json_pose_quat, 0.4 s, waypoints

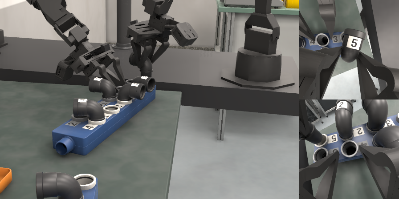R 341 127 47, 13 70 -71, 98 -19 0, 43. L 289 184 96, -15 -23 -96, -85 52 0, 30. Camera 1301 391 377, -92 -18 -34, -20 98 2
{"right": {"position": [0.341, 0.127, 0.047], "rotation": [0.244, -0.712, -0.588, -0.296], "gripper": 0.043}, "left": {"position": [0.289, 0.184, 0.096], "rotation": [0.122, 0.486, -0.863, 0.066], "gripper": 0.030}}

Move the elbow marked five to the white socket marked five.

{"right": {"rotation": [0.244, -0.712, -0.588, -0.295]}, "left": {"position": [0.288, 0.186, 0.091], "rotation": [0.120, 0.488, -0.862, 0.065], "gripper": 0.020}}
